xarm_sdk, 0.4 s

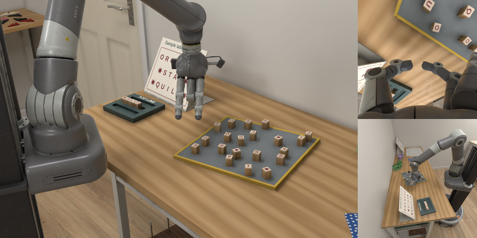R 494 208 84, -2 -3 -100, -43 -90 3, 20, tips 0 -23 158, 30 125 157, 0 20 160, -30 124 157. Base. Camera 45 -1201 748, 24 87 -44, 95 -30 -5
arm.set_servo_cartesian([493.9, 208.3, 83.7, 178.1, 0.2, -25.7])
arm.set_gripper_position(112)
arm.move_thumb(0.0, -22.9, 158.3)
arm.move_index(30.3, 124.6, 157.0)
arm.move_middle(0.0, 20.5, 160.1)
arm.move_ring(-30.3, 124.5, 157.1)
base.move(0.0, 0.0, 0.0)

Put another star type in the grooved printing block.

arm.set_servo_cartesian([567.2, 113.5, 83.4, 177.8, 0.2, -7.6])
arm.move_thumb(0.0, -22.7, 158.4)
arm.move_index(30.3, 124.5, 157.1)
arm.move_middle(0.0, 20.8, 160.0)
arm.move_ring(-30.3, 124.2, 157.8)
base.move(0.1, 0.0, 0.0)
